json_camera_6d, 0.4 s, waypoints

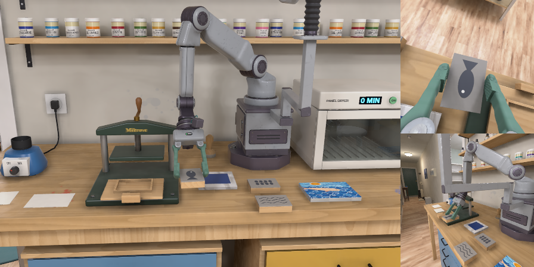R -25 107 1045, 9 92 -39, -99 4 -12, 63. Camera 491, 0 -96 -28
{"arm": {"position": [-0.025, 0.107, 1.045], "rotation": [0.097, -0.398, -0.912, -0.992, 0.040, -0.123], "gripper": 0.063}}

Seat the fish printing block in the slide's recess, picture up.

{"arm": {"position": [-0.078, 0.095, 1.043], "rotation": [-0.271, -0.405, -0.873, -0.936, -0.100, 0.337], "gripper": 0.050}}
